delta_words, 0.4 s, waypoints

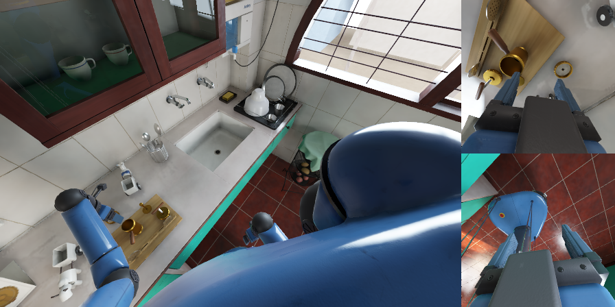R 115 851 154, 0 100 0, 88 0 48, 94. L -522 746 207, 0 100 3, -98 -1 22, 74. Base. Camera 1703, 0 80 60, 100 0 0

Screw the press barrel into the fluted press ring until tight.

R right 0 L right 65 down 12 near 20 tipnear 1 cw 10 B500500500
